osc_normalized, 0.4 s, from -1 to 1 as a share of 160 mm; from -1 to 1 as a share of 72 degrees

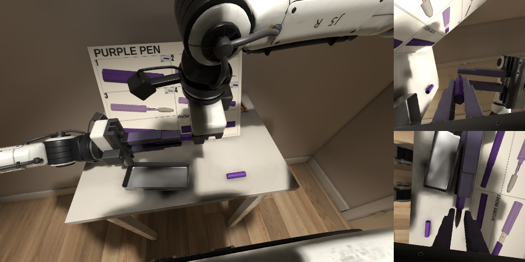R 380 -47 137, 25 0 -97, 97 0 25, 21. L 380 8 131, 0 -100 0, 0 0 100, 15. Base. Head -8 50. Camera 146 -11 433, 64 -9 -77, -14 -99 0

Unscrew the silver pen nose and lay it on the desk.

[0.001, 0.000, -0.002, 0.000, 0.045, 0.000, 0.72, -0.003, 0.004, -0.001, -0.005, -0.404, 0.001, 0.87, 0.000, 0.000, 0.000, 0.000, 0.000]
